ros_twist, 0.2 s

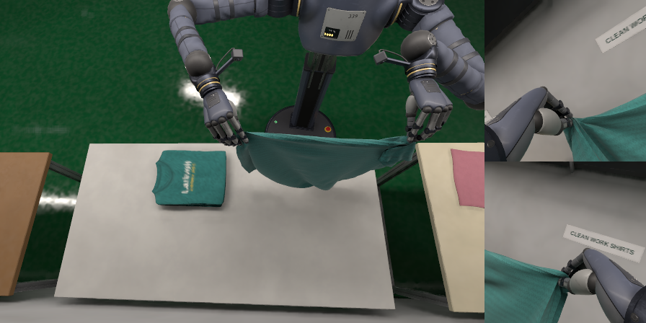R 629 -240 1473, 45 56 -69, 74 19 64, 0, tips 16 43 125, 21 55 127, 2 50 126, -13 47 122, -28 48 109. L 554 175 1473, 66 5 -75, -72 -26 -65, 0, tips 14 -39 125, 21 -52 126, 3 -48 125, -12 -47 122, -28 -49 110. Base. Camera 909 -145 2107, -32 -12 -94, -19 98 -6

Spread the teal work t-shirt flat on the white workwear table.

right_twist: {linear: {x: 0.000, y: 0.000, z: 0.000}, angular: {x: 0.00, y: 0.00, z: 0.00}}
right_gripper: {position: 0.000}
right_thumb: {thumb_x: 0.000, thumb_y: 0.000, thumb_z: 0.000}
right_index: {index_x: 0.000, index_y: 0.000, index_z: 0.000}
right_middle: {middle_x: 0.000, middle_y: 0.000, middle_z: 0.000}
right_ring: {ring_x: 0.000, ring_y: 0.000, ring_z: 0.000}
right_little: {little_x: 0.000, little_y: 0.000, little_z: 0.000}
left_twist: {linear: {x: 0.000, y: 0.000, z: 0.000}, angular: {x: 0.00, y: 0.00, z: 0.00}}
left_gripper: {position: 0.000}
left_thumb: {thumb_x: 0.000, thumb_y: 0.000, thumb_z: 0.000}
left_index: {index_x: 0.000, index_y: 0.000, index_z: 0.000}
left_middle: {middle_x: 0.000, middle_y: 0.000, middle_z: 0.000}
left_ring: {ring_x: 0.000, ring_y: 0.000, ring_z: 0.000}
left_little: {little_x: 0.000, little_y: 0.000, little_z: 0.000}
cmd_vel: {linear: {x: 0.000, y: 0.000}, angular: {z: 0.00}}
